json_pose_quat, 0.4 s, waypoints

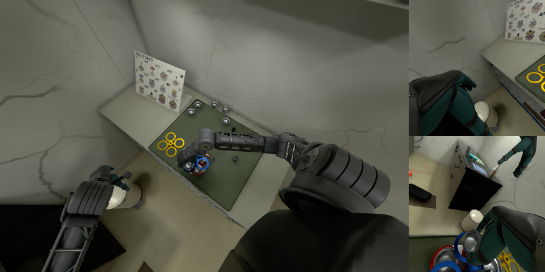R 394 -140 966, 0 0 -100, 50 86 0, 32, tips 15 13 125, 15 77 125, 7 44 65, -10 41 57. L 527 102 1107, 0 0 -100, -100 0 0, 96, tips 15 12 123, 21 -106 124, 4 -106 125, -13 -107 122. Base. Camera 201 -48 1672, 29 -35 -89, -76 -65 0
{"right": {"position": [0.394, -0.140, 0.966], "rotation": [0.003, 0.262, 0.965, -0.001], "gripper": 0.032, "thumb": [0.015, 0.013, 0.125], "index": [0.015, 0.077, 0.125], "middle": [0.007, 0.044, 0.065], "ring": [-0.010, 0.041, 0.057]}, "left": {"position": [0.527, 0.102, 1.107], "rotation": [0.000, -0.707, 0.707, 0.000], "gripper": 0.096, "thumb": [0.015, 0.012, 0.123], "index": [0.021, -0.106, 0.124], "middle": [0.004, -0.106, 0.125], "ring": [-0.013, -0.107, 0.122]}, "base": [0.000, 0.000, 0.000]}

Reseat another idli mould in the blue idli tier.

{"right": {"position": [0.391, -0.140, 0.942], "rotation": [0.011, 0.261, 0.965, -0.004], "gripper": 0.018, "thumb": [0.015, 0.017, 0.125], "index": [0.015, 0.073, 0.125]}}
